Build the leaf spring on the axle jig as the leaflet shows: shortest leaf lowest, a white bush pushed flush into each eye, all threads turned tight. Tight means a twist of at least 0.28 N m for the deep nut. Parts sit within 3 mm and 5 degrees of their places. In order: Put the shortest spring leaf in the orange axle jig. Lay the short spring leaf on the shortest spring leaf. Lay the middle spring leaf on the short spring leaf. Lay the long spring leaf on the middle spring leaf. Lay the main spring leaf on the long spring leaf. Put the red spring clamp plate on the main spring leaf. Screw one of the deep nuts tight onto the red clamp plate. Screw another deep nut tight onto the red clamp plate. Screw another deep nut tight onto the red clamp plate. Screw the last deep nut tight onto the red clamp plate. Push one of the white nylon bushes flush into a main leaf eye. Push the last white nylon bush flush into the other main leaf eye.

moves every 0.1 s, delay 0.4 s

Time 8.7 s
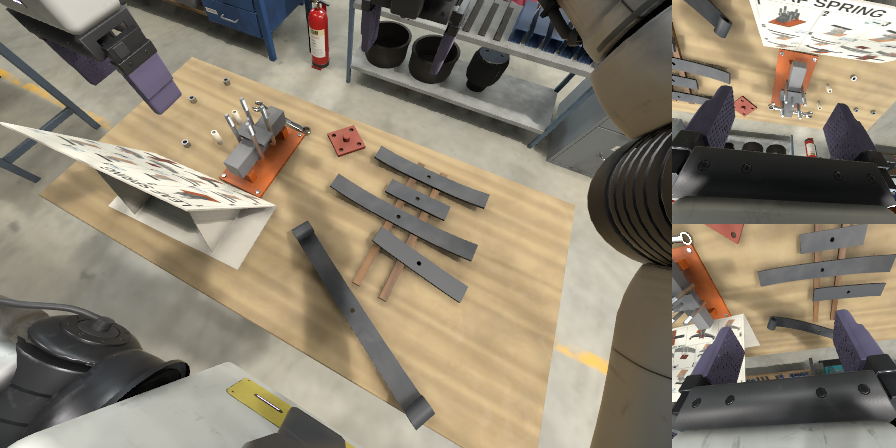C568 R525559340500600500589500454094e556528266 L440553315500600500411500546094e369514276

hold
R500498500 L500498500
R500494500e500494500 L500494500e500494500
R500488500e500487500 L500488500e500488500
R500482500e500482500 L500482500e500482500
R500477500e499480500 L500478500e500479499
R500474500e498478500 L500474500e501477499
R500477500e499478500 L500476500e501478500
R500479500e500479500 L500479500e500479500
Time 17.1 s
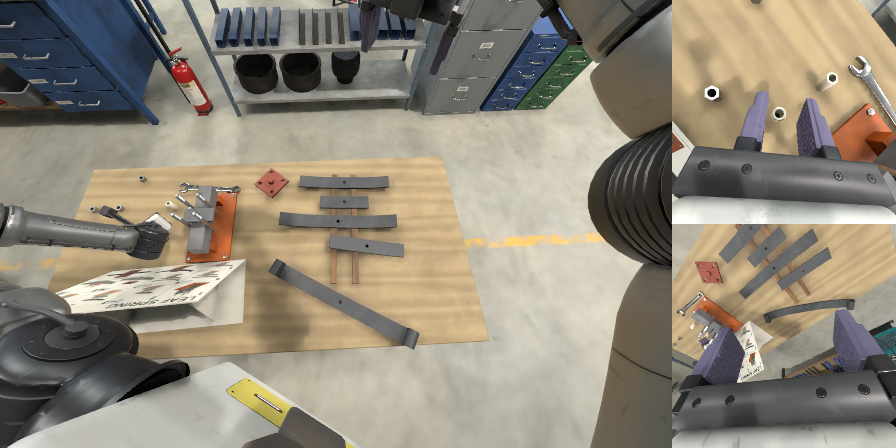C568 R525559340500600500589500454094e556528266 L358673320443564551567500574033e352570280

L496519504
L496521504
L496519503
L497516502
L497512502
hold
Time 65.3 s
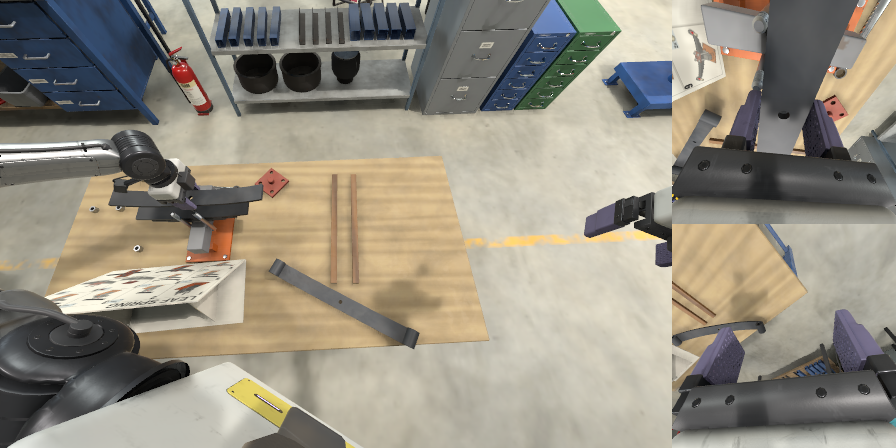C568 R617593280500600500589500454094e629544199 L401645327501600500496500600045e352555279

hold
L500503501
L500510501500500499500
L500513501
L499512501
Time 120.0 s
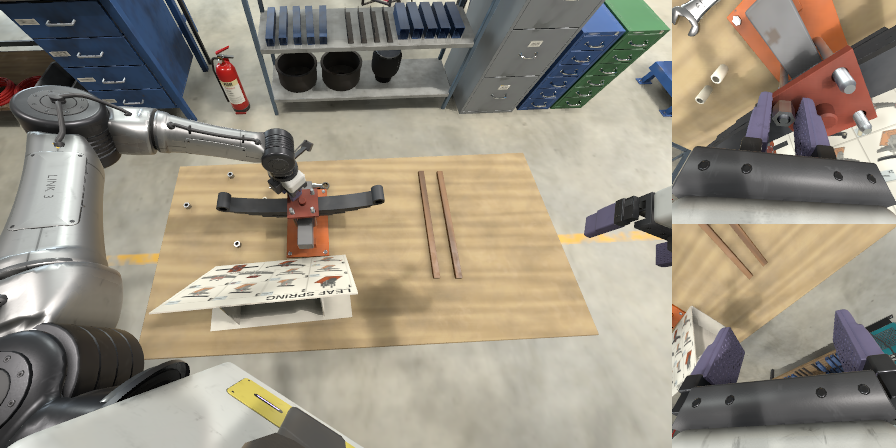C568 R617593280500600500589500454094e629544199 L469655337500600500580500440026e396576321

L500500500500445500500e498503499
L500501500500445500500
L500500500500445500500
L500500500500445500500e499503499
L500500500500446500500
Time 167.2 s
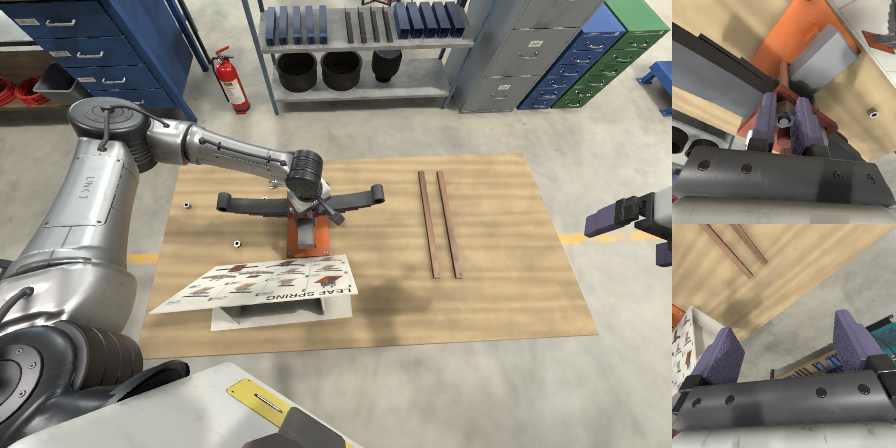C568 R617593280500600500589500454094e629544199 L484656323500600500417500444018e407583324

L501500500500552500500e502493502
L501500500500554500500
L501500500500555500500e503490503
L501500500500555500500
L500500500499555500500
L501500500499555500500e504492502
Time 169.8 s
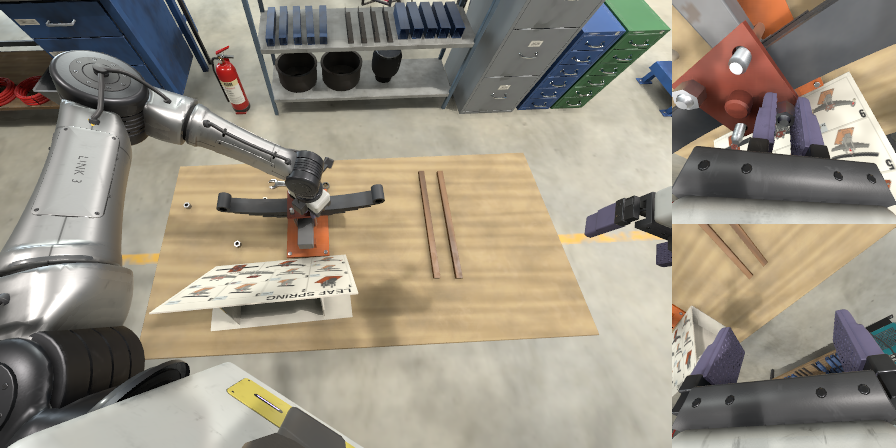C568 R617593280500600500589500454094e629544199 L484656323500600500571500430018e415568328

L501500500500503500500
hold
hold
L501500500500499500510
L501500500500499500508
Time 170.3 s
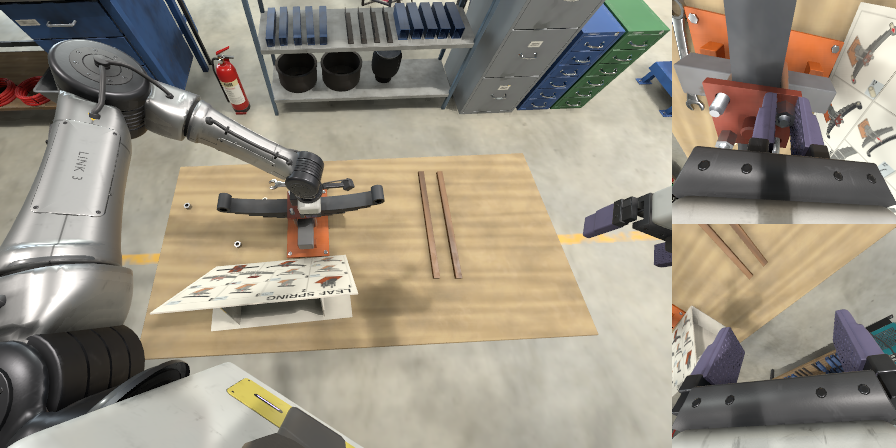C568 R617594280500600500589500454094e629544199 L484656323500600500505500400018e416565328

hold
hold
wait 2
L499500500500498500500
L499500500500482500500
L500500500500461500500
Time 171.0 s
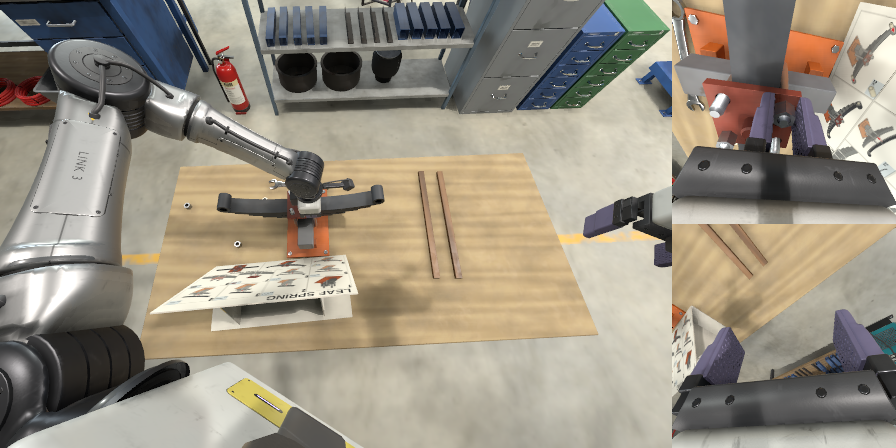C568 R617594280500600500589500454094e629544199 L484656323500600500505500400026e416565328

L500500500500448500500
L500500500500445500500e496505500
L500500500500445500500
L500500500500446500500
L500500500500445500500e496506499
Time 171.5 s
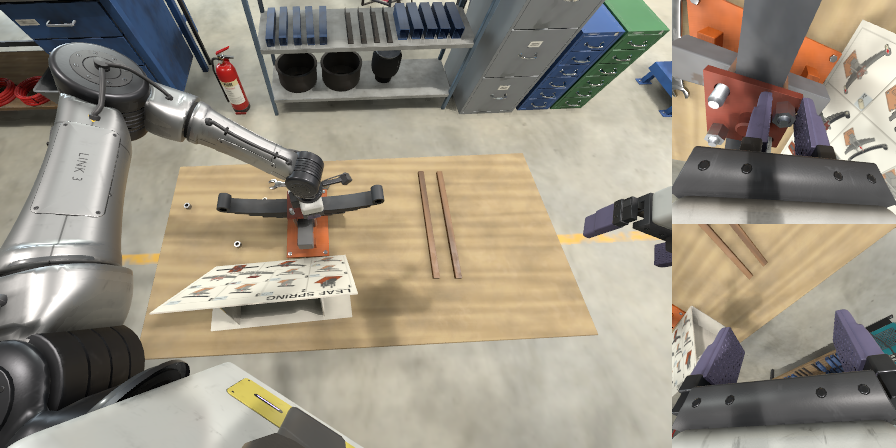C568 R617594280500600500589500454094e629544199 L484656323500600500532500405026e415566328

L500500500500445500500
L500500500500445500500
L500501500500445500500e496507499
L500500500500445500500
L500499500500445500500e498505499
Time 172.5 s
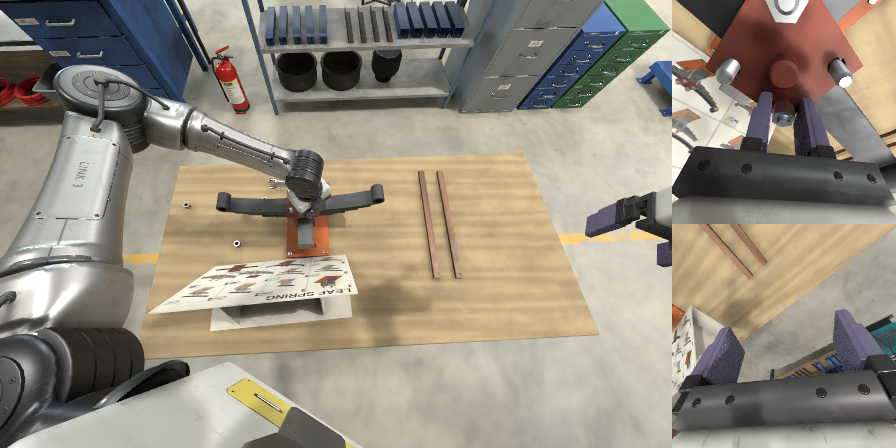C568 R617593280500600500589500454094e629544199 L484656323500600500572500570026e411573327

L500500499500445501500
L500500499500445501500e498505499
L500500501500445500500
L500500501500445500500
L499501500500445500500e496507498
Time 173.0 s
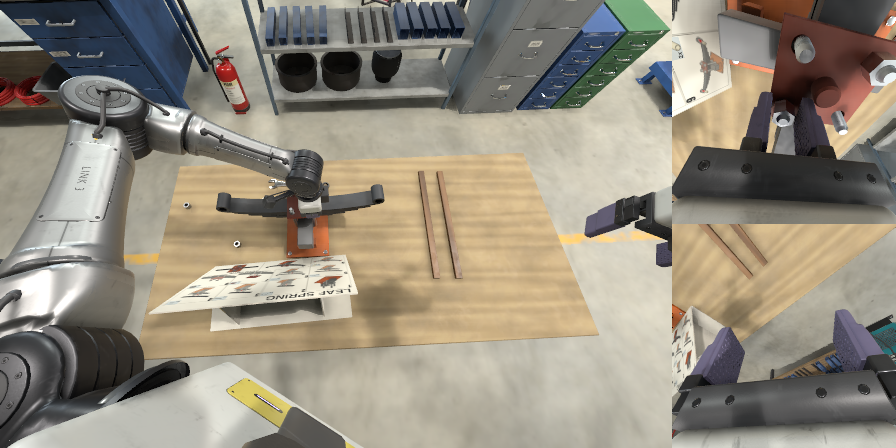C568 R617593280500600500589500454094e629544199 L484656323500600500480501598026e410576326

L500500500501445500500
L500500500500445500500
L500500500500445500500e498507498
L500500500500447500500
L501500500500464500500
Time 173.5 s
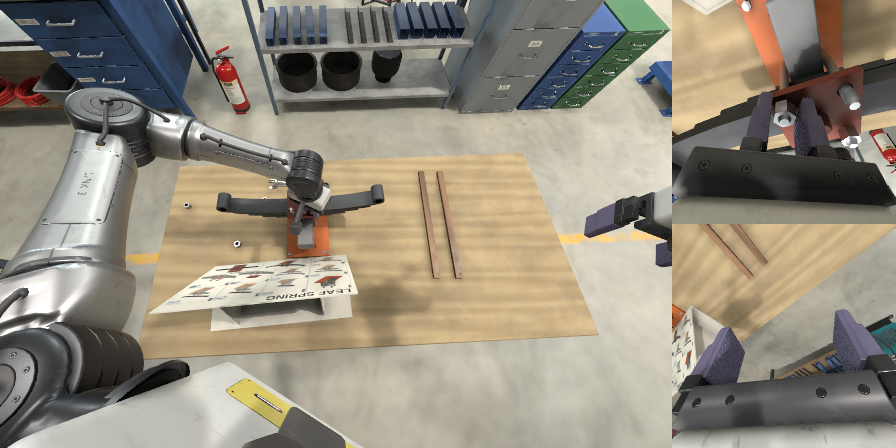C568 R617593280500600500589500454094e629544199 L484656323500600499406500535026e408580325

L500500499500484500500
L500500500
hold
L500500500500501500474
hold
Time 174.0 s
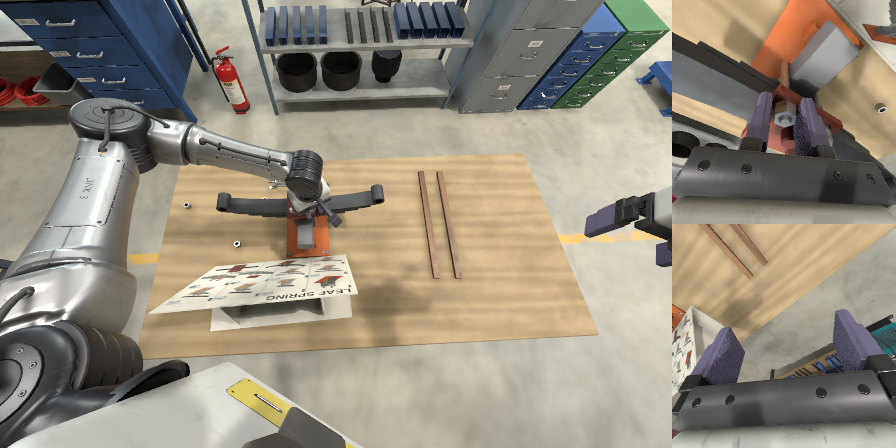C568 R617593280500600500589500454094e629544199 L484656323500600500415500448026e407584324

hold
hold
hold
hold
L500500500500501500500
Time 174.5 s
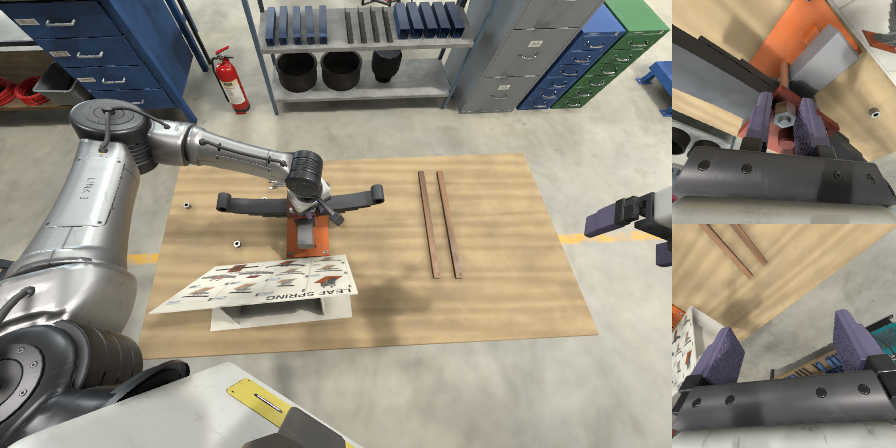C568 R617593280500600500589500454094e629544199 L484656323500600500416500446026e407584324

L500500500500518500500e503494502
L500500500500539500500
L500500500500551500500
L500500500500554500500
L501500501500555500500e503493502
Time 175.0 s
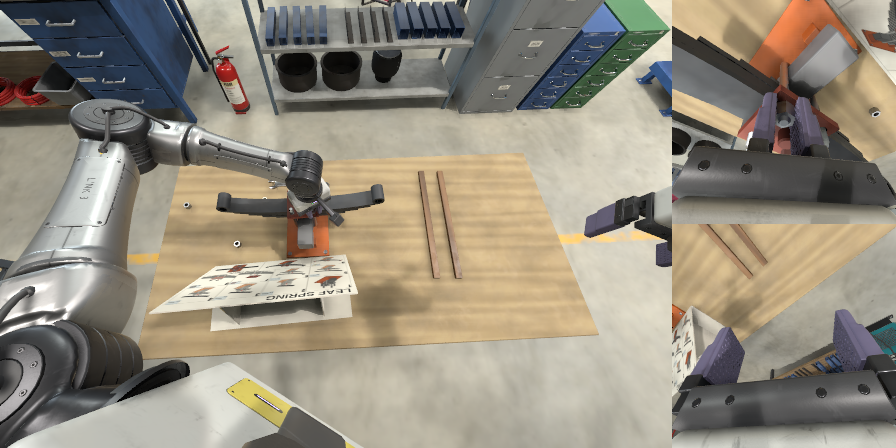C568 R617593280500600500589500454094e629544199 L484656323500600500414500448018e407584324

L501500500500555500500
L501500500500554500500e503492502
L501500500500554500500
L501500500500554500500e503492502
L501500500499555500500
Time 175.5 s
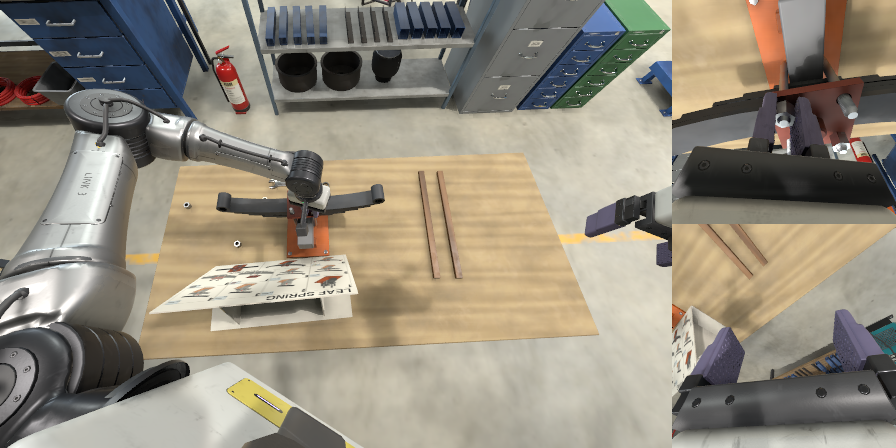C568 R617593280500600500589500454094e629544199 L484656323500600500408500539018e408581325

L501500500499555500500e503493502
L501500500500554500500
L501500500500554500500e504492502
L501500500499555500500
L501500500499555500500
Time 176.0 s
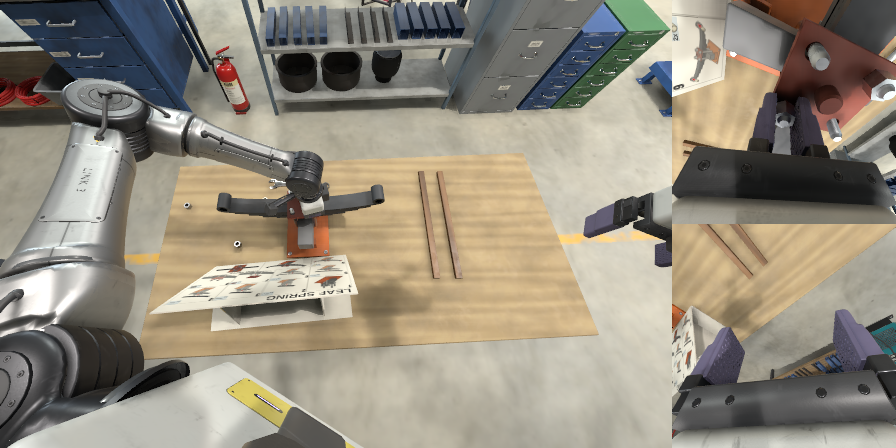C568 R617594280500600500589500454094e629544199 L484656323500600500483500598018e410577326

L501500500499555500500e505491502
L501500500499554500500
L501500500499554500500
L501500500499555500500
L501500500499555500500e505491502
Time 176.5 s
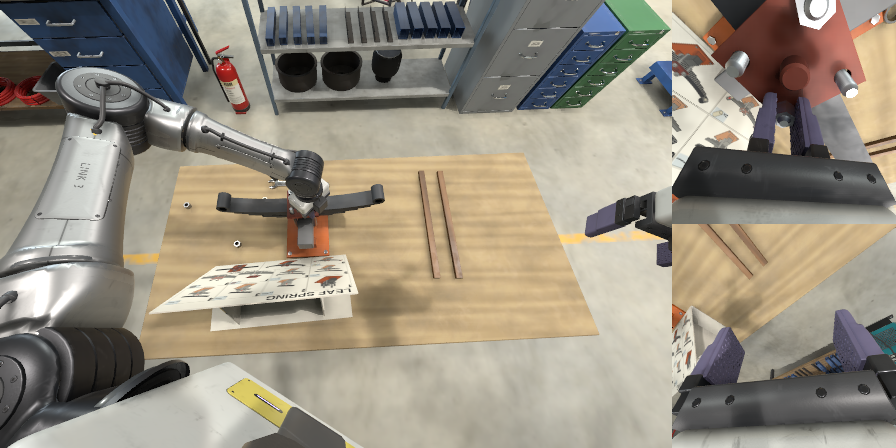C568 R617593280500600500589500454094e629544199 L484656323499600500573500568018e411573327

L501500500499554500500
L500500500500554500500
L500500500500555500500e504493501
L500500500499555500500
L500500500499554500500
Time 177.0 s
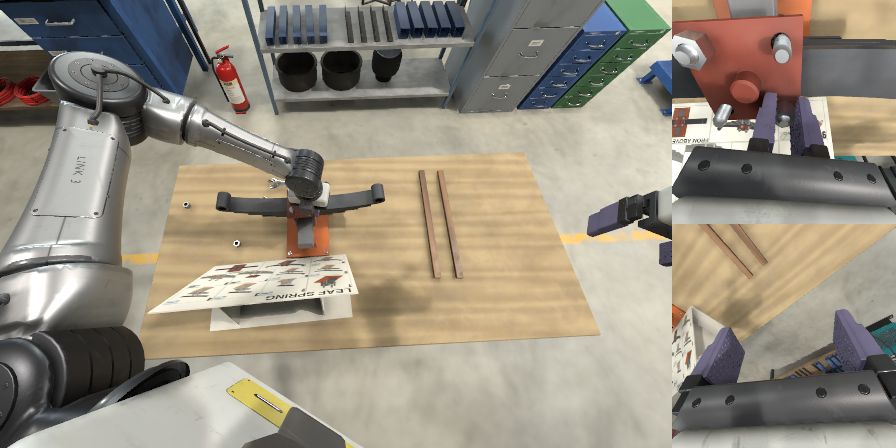C568 R617592280500600500589500454094e629543199 L484655323500600500597500475018e414568327

L500500500500553500500
L500500500500537500500e505493501
Re500500500 L500500500500516500500
hold
hold
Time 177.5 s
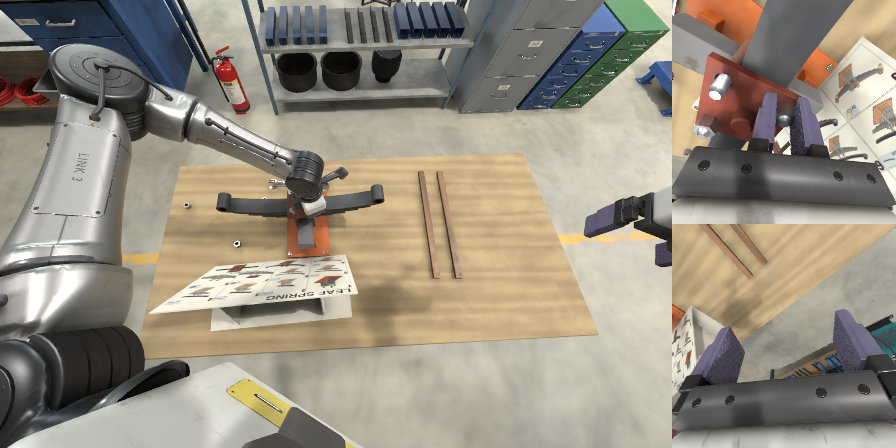C568 R617593280500600500589500454094e629544199 L484656323500600500522500403018e416566328

L500500500500499500510
L500500500500499500508
hold
hold
hold
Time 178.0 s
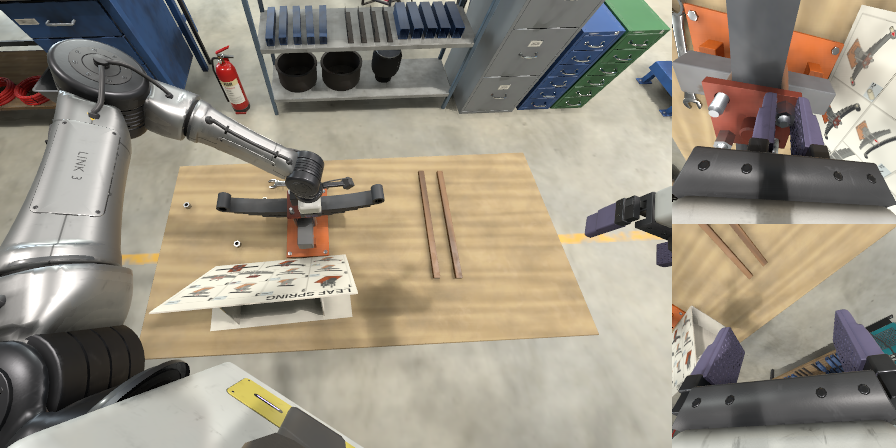C568 R617593280500600500589500454094e629544199 L484656323500600500508500400018e416565328

hold
hold
hold
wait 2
L500500500500499500500
L500500500500482500500
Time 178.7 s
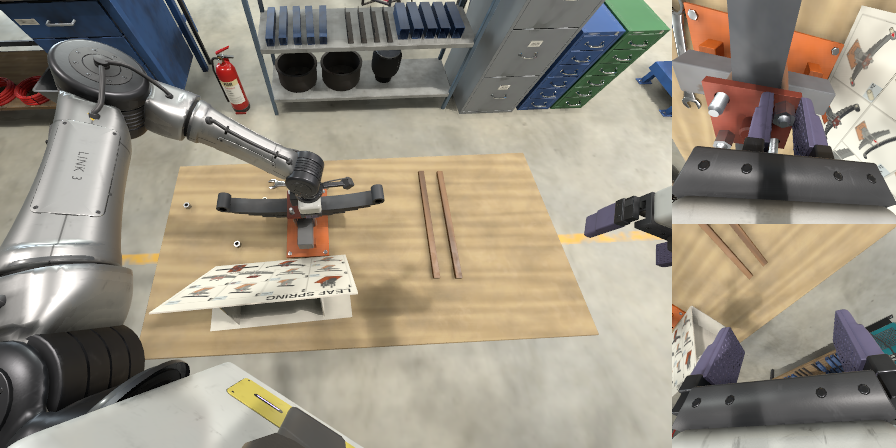C568 R617593280500600500589500454094e629544199 L484656323500600500509500400026e416565328

L500500500500461500500
L500500500500449500500e497505500
L500500500500445500500
L501500500500445500500
L500500500500445500500e496507499
L500500500500445500500
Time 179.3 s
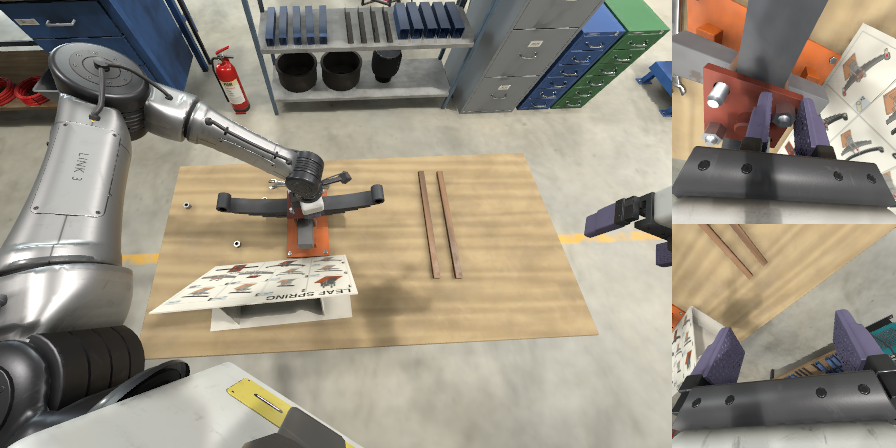C568 R617593280500600500589500454094e629544199 L484656323500600500536500407026e415566328

L500500500500445500500e496506499
L500500500500445500500
L500500500500445501500e498506499
L500500500500445500500
L500500500500445500500e497505499
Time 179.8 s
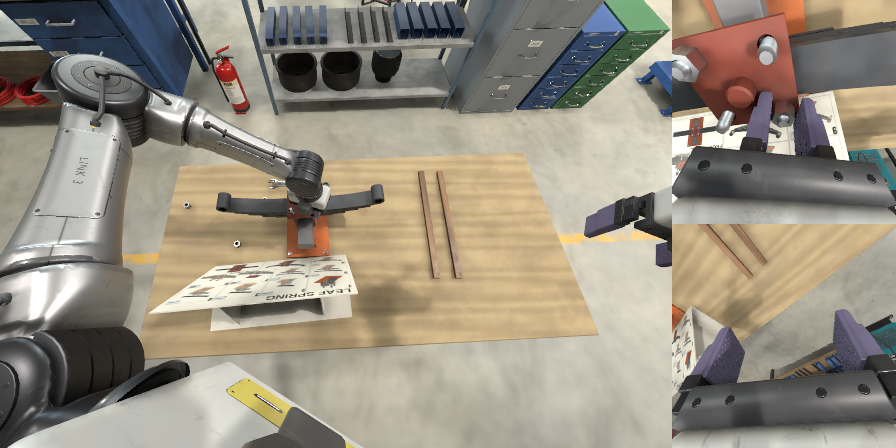C568 R617593280500600500589500454094e629544199 L484656323500600500598500480026e413570327

L499501499500445500500
L500500500500445500500
L500500500500445500500e498504499
L500500500500445501500
L500499500500446500500
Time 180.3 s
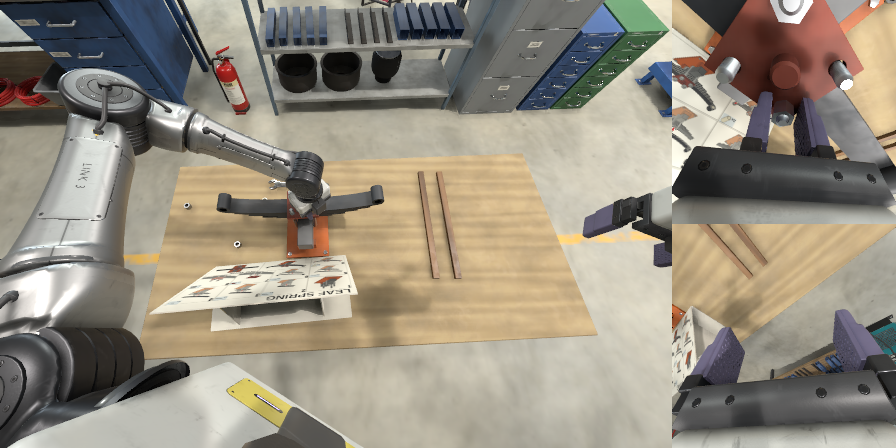C568 R617593280500600500589500454094e629544199 L484656323500600499562501579026e411574327

L500500500500445500500
L500501500500445500500e496508498
L500500500500445500500
L500500500500445500500e498504499
L500500500500445500500
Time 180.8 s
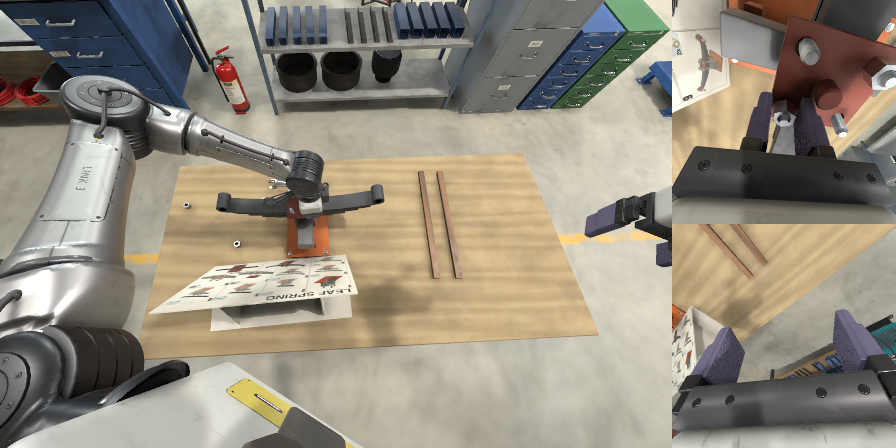C568 R617593280500600500589500454094e629544199 L484656323500600500476500597026e410576326

L500500500500446500500
L500500500500445500500
L500500500500445500500e498507498
L500500500500447500500
L500500500500464500500
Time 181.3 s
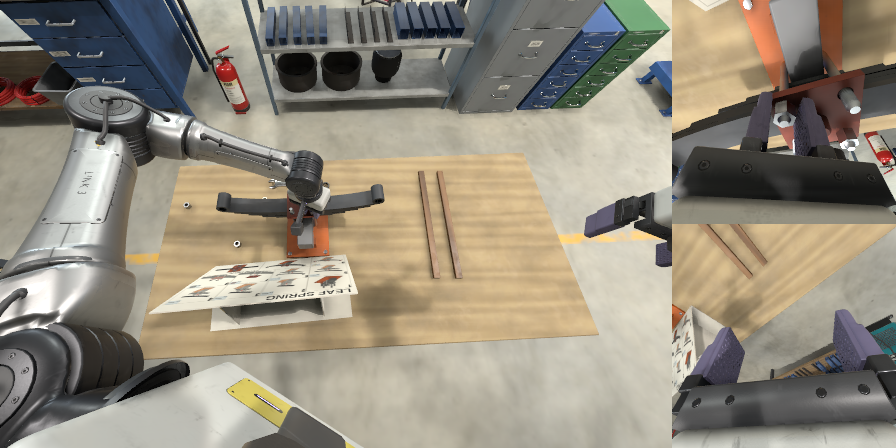C568 R617593280500600500589500454094e629544199 L484656323500600500402500522026e408581325

L500501500500484500500
L500500500
hold
L500500500500501500474
hold
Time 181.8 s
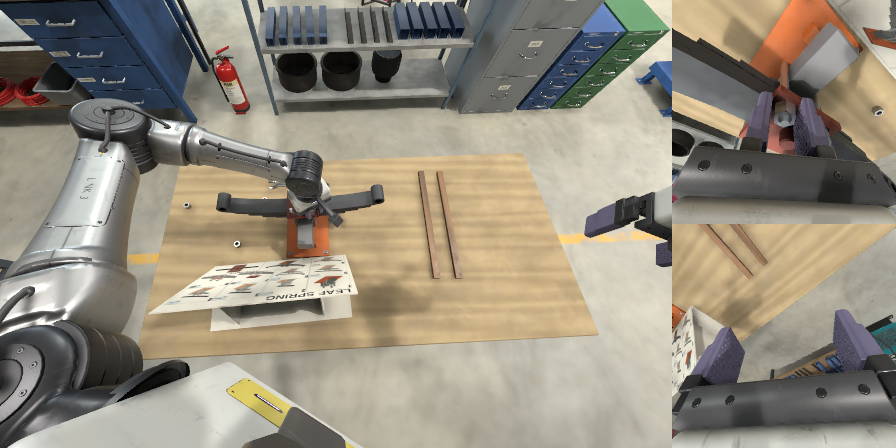C568 R617593280500600500589500454094e629544199 L484656323500600500418500443026e407584324

hold
hold
L501500500500501500500
L501500500500518500500
L501500500500540500500e503491503
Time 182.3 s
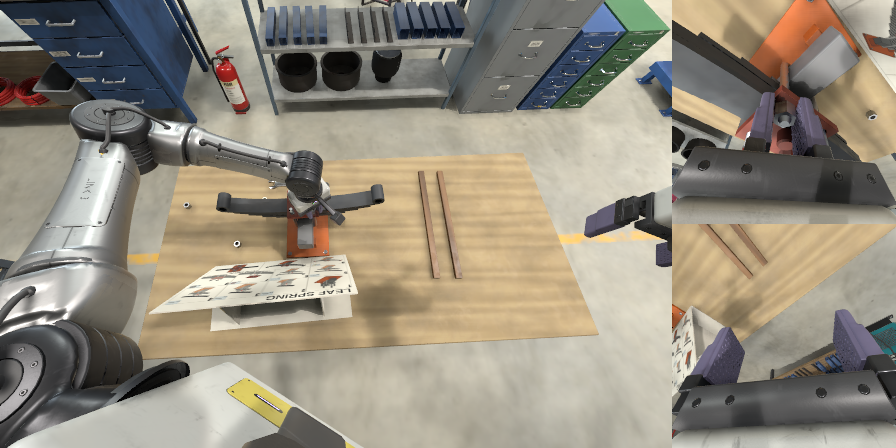C568 R617593280500600500589500454094e629544199 L484656323500600500418500443019e407584324

L501500500500553500500
L501500500500556500500
L501500500500557500500
L500500500500557500500e503491502
L500500500500557500500
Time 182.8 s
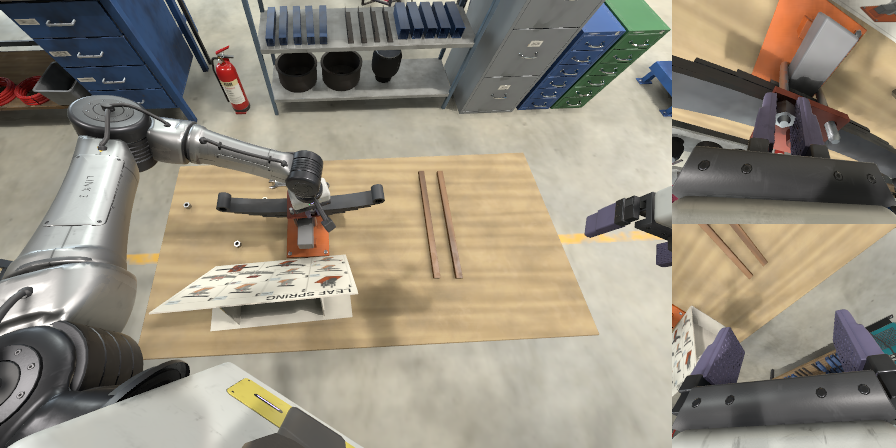C568 R617593280500600500589500454094e629544199 L484656323500600500403500477018e407583324

L501500500500556500500
L501500500500556500500e503493502
L501500500500557500500
L500500500500557500500
L500500500500557500500e504491502
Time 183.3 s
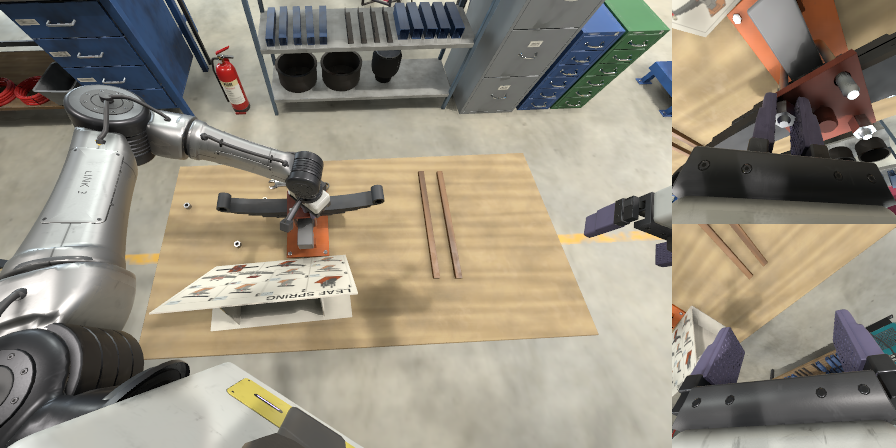C568 R617593280500600500589500454094e629544199 L484657323500600500430500572018e409579325

L500500500500557500500
L500500500499557500500
L500500500500557500500e505491502
L500500500500557500500
L500500500500549500500
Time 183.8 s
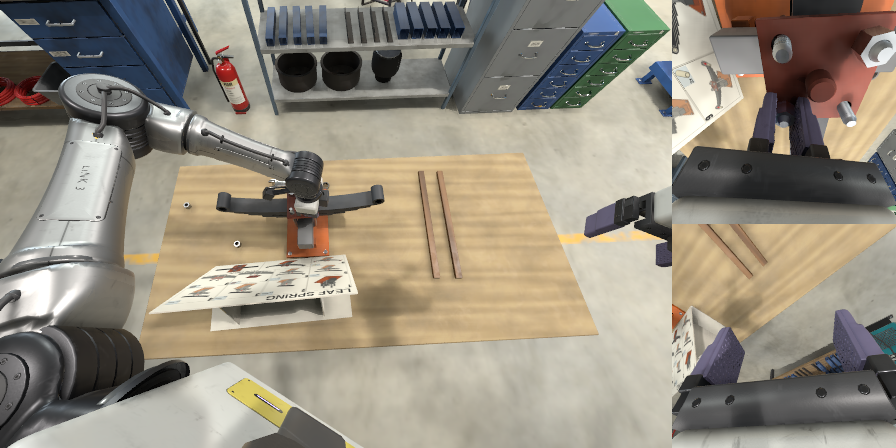C568 R617593280500600500589500454094e629544199 L484656323500600500525500597018e410575326

L501500500500538500500
L500500500500532500500
L500500500500530500500
L500500500500521500500
L501500500500510500500
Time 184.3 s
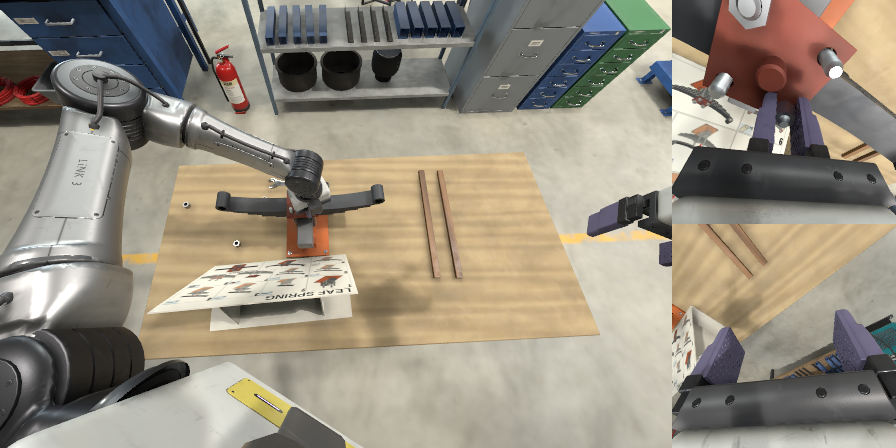C568 R617592280500600500589500454094e629544199 L484656323500600500595500532018e412570327

hold
hold
L500500500500511500500
L500500500500520500500e504494501
L500500500500523500500
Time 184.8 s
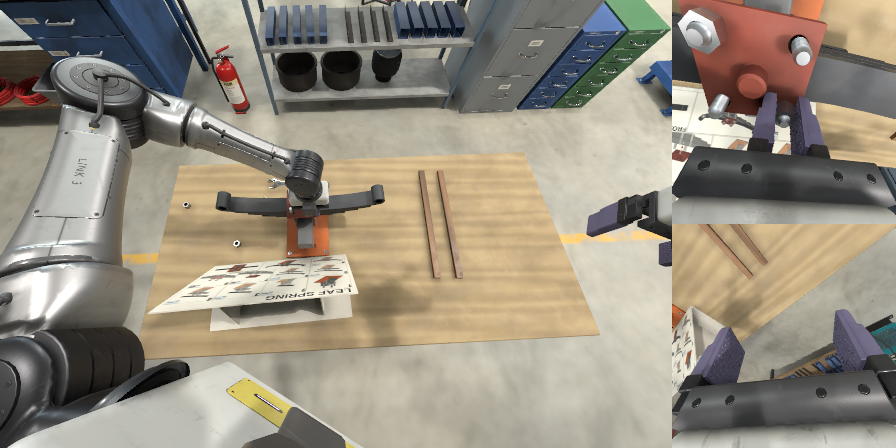C568 R617592280500600500589500454094e629544199 L484656323500600500600500505018e413570327

L501500500500522500500
L501500500500514500500
L501500500500506500500
hold
hold
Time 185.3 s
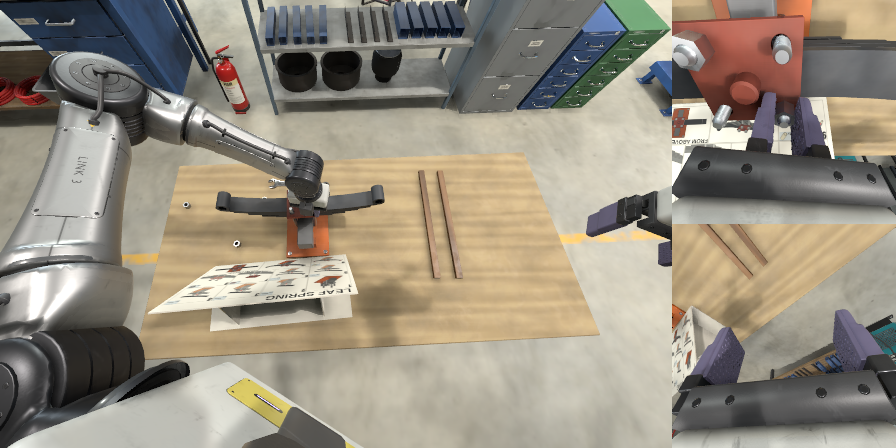C568 R617592280500600500589500454094e629544199 L484656323500600500598500481020e414569327

L501500500500501500510
L501500500500501500507
hold
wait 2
L499500500
L499494500
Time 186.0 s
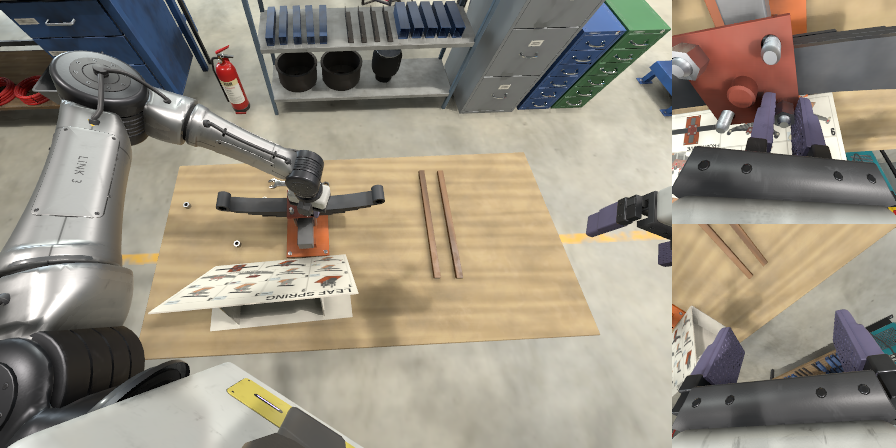C568 R617593280500600500589500454094e629544199 L484656323500600500596500473020e414568327

L499482500
L500469501500499500500
L499458501499497499500
L492459506497494498500
L477471516496492498500e469486489
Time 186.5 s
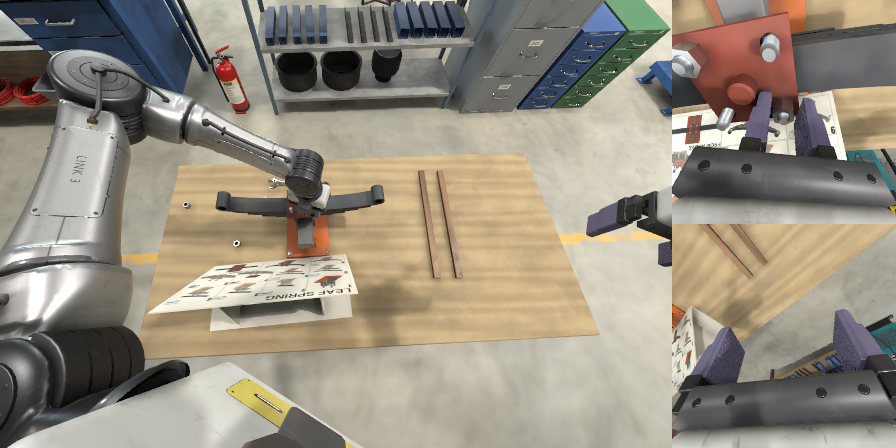C568 R617592280500600500589500454094e629544199 L484652323500600500596500472027e413567327

L465487524496491498500
L460502528496491498500
L458511529495490499500
L458513530496491499500
L458513530496491498500
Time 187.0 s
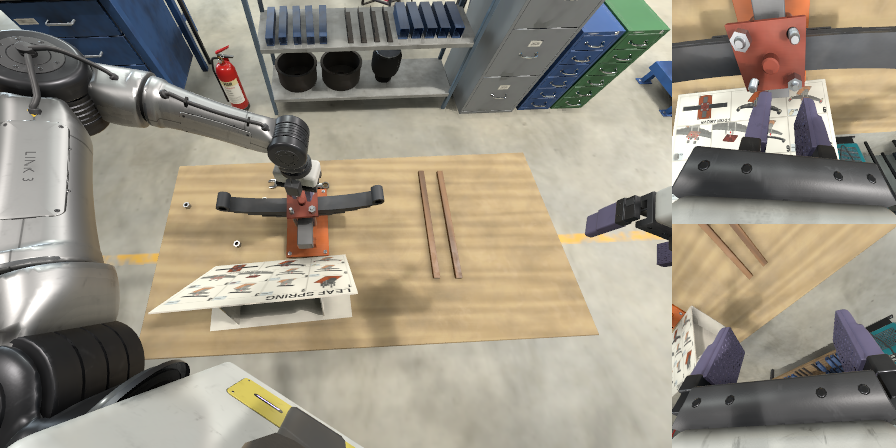C568 R617593280500600500589500454094e629544199 L478637328503600496598497481027e404560324

L457512530496491498500e479506487
L457513529496491499500e483504489
L458512530496491499500e488505492
L458513528495491499500
L456513527495491499500
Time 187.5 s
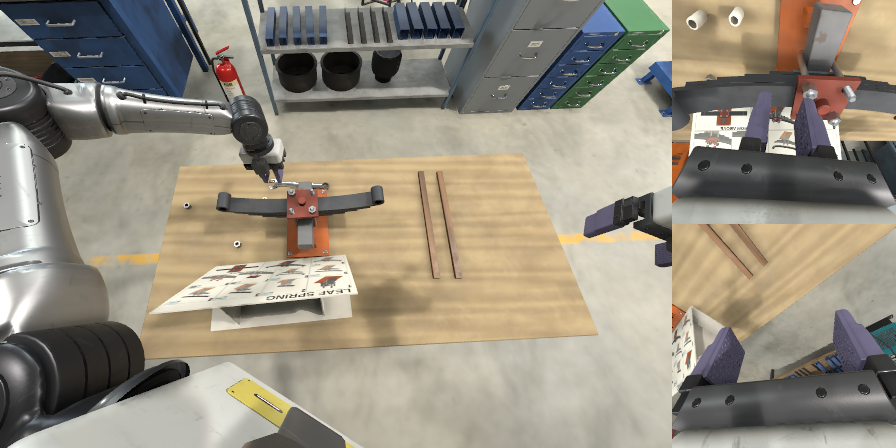C568 R617593280500600500589500454094e629544199 L456643343508599489600492499027e386565316

L455516519496491499500
L453519508496491500500
L453522499495491500500
L452523494495491500500e486506488
L453523491496491500500e486505487
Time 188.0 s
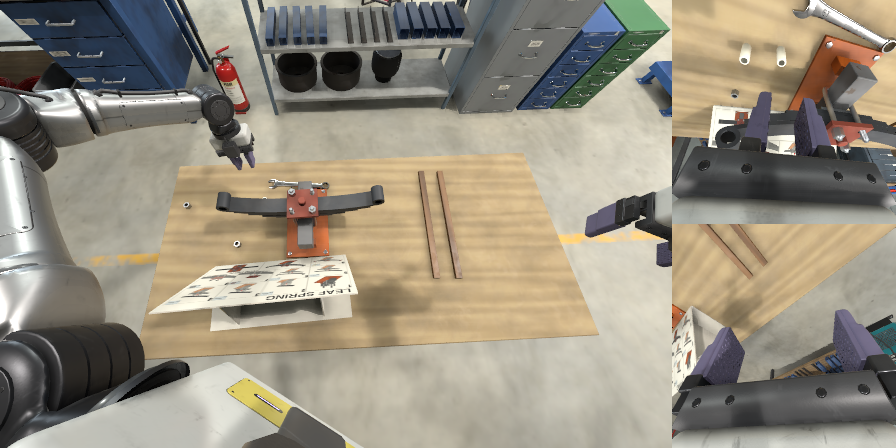C568 R617593280500600500589500454094e629544199 L433649358512597481598491516027e379568312

L453523490495491500500e488507488
L453524490495491500500e491509491
L453523490495491500500e493511493
L453523490495491500500e494513492
L452523490494492500500
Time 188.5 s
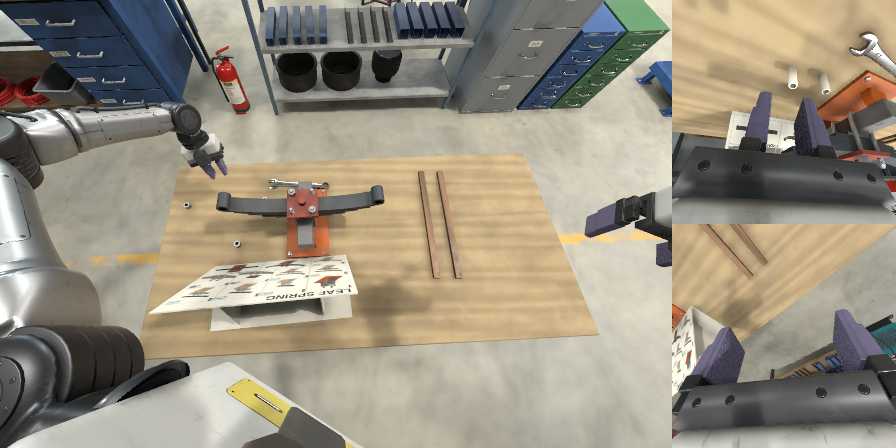C568 R617593280500600500589500454094e629544199 L408661356516596475594492533027e372572306

L454523490494492501500
L457522491495492501500
L463518492496493501500
L471514494497495500500
L483509497498497500500
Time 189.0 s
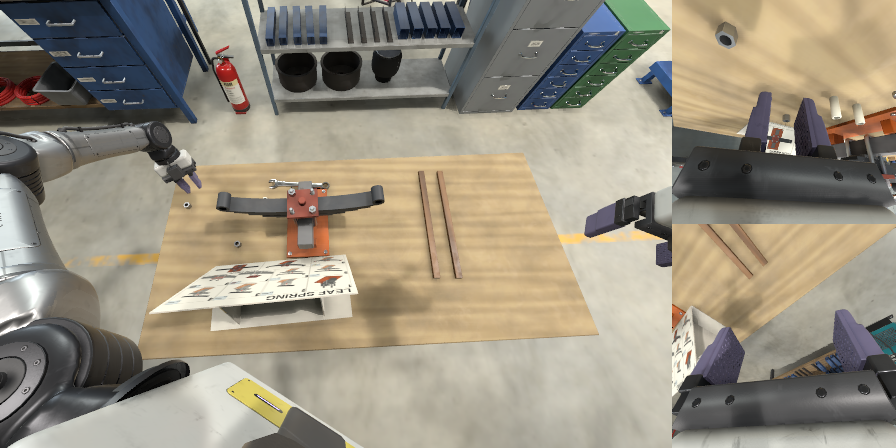C568 R617593280500600500589500454094e629544199 L380675350522592468587497550027e370580302

L493504499
hold
hold
hold
L500501499504500504505
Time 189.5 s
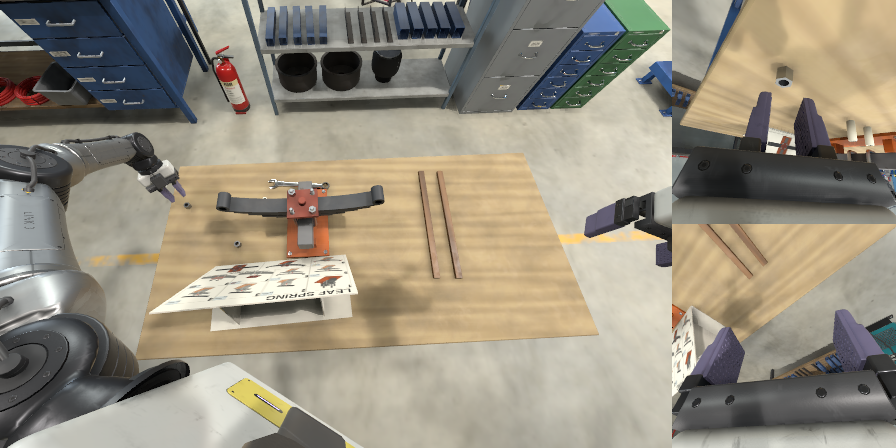C568 R617593280500600500589500454094e629544199 L367681348524590465582500557027e372587303

L501503498509500507500
L501504497511500507500
L501505497511500507500
L502505497511500507500
L502505497511501507500
L501505497511501508500
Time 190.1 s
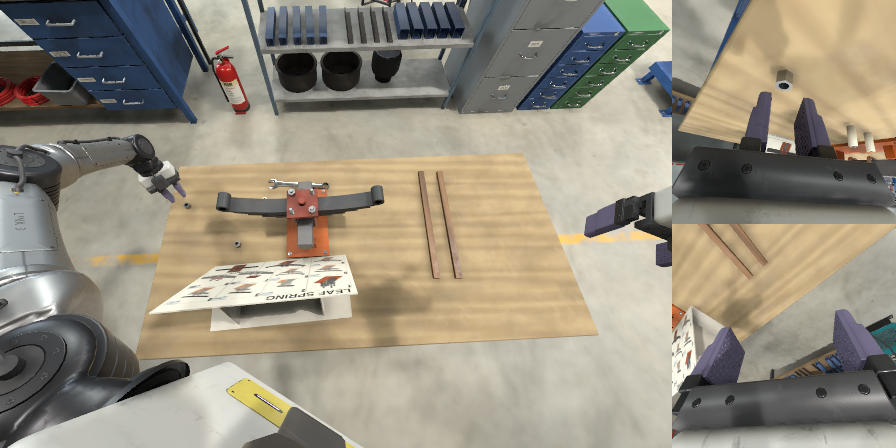C568 R617593280500600500589500454094e629544199 L368682347519594470582501557027e369584301

L502506498511500507500
L502506498509500506500
L501506498506500504500
L500506499503500502500
L500507500501500501500
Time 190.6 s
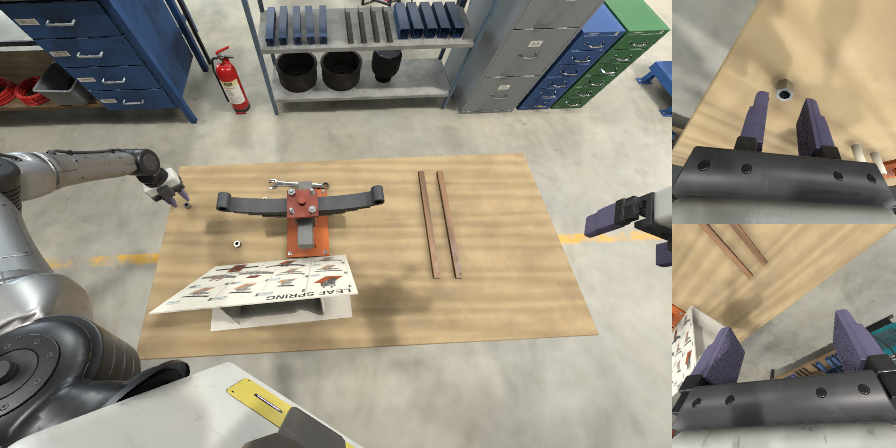C568 R617593280500600500589500454094e629544199 L368684346506599490583501556032e363579295

L500509500
L500511500
L500512500
L500511500
L501507500
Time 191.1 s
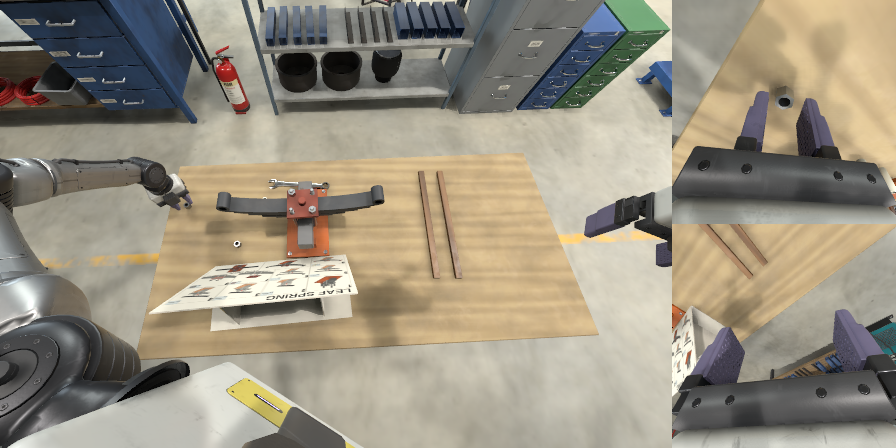C568 R617593280500600500589500454094e629544199 L369688345499600500583501556032e362579293

L500503500
hold
hold
L500500500500500500468
hold
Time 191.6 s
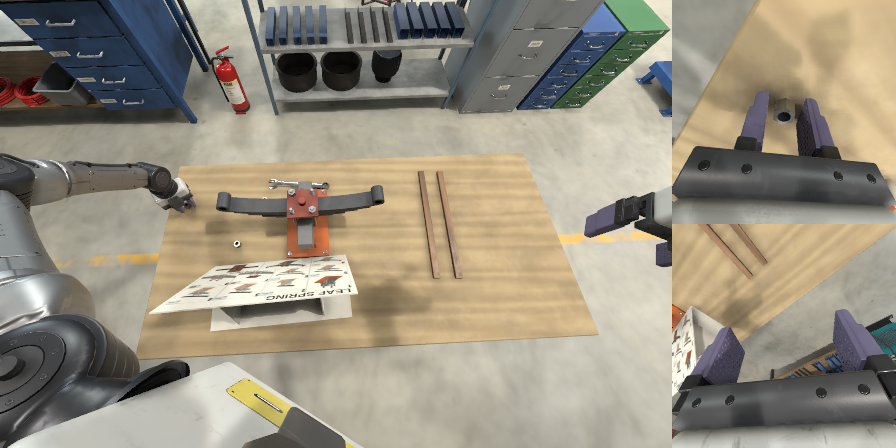C568 R617593280500600500589500454094e629544199 L369693345499600500583501556032e364582296

hold
hold
hold
hold
L500498500
L500488500
